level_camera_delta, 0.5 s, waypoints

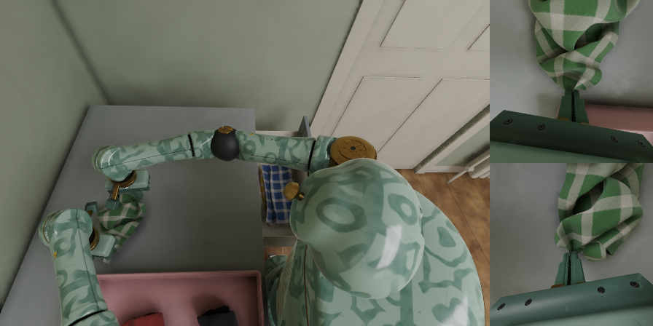R -299 746 349, 0 100 3, -99 0 -13, 2. L -347 745 164, 0 100 -4, 99 0 -12, 2. Base. Camera 1590, 5 84 54, 100 -6 0

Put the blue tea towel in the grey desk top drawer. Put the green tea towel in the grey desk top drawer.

R545347567506534505498 L550347505497505506498 B500500500
